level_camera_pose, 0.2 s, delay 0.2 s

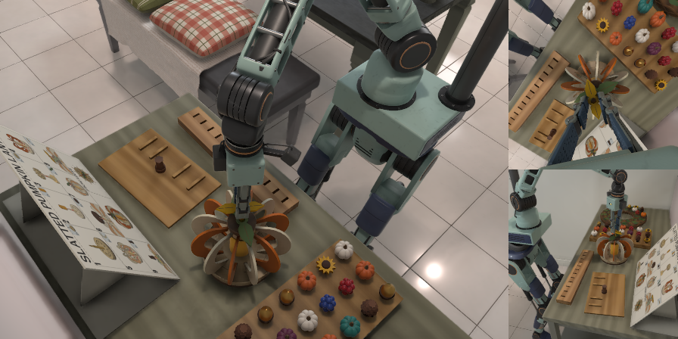R 16 740 491, 1 100 1, 12 1 -99, 24. Base. Camera 939, 4 79 61, 100 -6 0
R504685373501600501512501401024 B500500500

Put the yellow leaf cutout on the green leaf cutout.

R505687371501600501514500401020
